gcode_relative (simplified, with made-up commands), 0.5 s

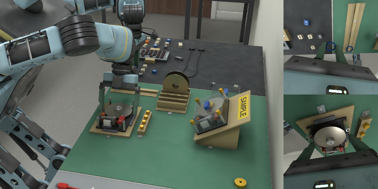R 429 -33 36, 0 -41 -91, 100 0 0, 110. L 416 236 73, 0 0 -100, -26 -97 0, 31. Base. Camera 774 -1112 765, -20 84 -51, 97 23 0

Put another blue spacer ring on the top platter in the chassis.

T1 G91 G1 X-0.2 Y-5.6 Z27.5
T2 G91 G1 X0.0 Y0.0 Z0.0 A0.0 B0.0 C0.0 S21.5
